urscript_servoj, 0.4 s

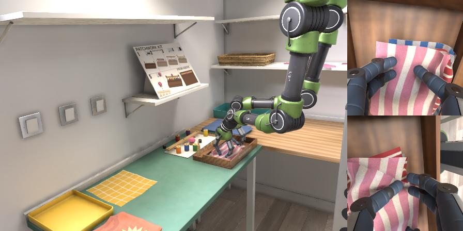R joints -15 5 84 -8 -71 -160, 467 -117 50, -35 0 -94, -94 6 35, 6, tips 0 -12 145, 12 11 146, -12 11 146. L joints -29 2 83 -24 -51 -141, 493 30 32, 0 0 -100, 100 0 0, 26, tips 0 22 146, 12 -21 146, -12 -21 147. Torso joints 735. Base. Camera -167 1293 670, 59 -76 -28, -80 -60 -6
servoj([-0.2687, 0.0858, 1.4723, -0.1388, -1.2394, -2.7960]) # right
rq_move(243) # right
set_thumb([0.000, -0.012, 0.145]) # right
set_index([0.012, 0.011, 0.146]) # right
set_middle([-0.012, 0.011, 0.146]) # right
servoj([-0.5120, 0.0410, 1.4415, -0.4174, -0.8970, -2.4658]) # left
rq_move(202) # left
set_thumb([0.000, 0.022, 0.146]) # left
set_index([0.012, -0.021, 0.146]) # left
set_middle([-0.012, -0.021, 0.147]) # left
set_torso([0.735])
set_base([0.000, 0.000, 0.0000])

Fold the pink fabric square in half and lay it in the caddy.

servoj([-0.2679, 0.0905, 1.4361, -0.1402, -1.2081, -2.7922]) # right
set_index([0.012, 0.011, 0.147]) # right
set_middle([-0.012, 0.011, 0.147]) # right
servoj([-0.5118, 0.0416, 1.4396, -0.4178, -0.8964, -2.4654]) # left
set_thumb([0.000, 0.022, 0.145]) # left
set_index([0.012, -0.022, 0.146]) # left
set_middle([-0.012, -0.022, 0.147]) # left
set_base([0.000, 0.000, -0.0001])
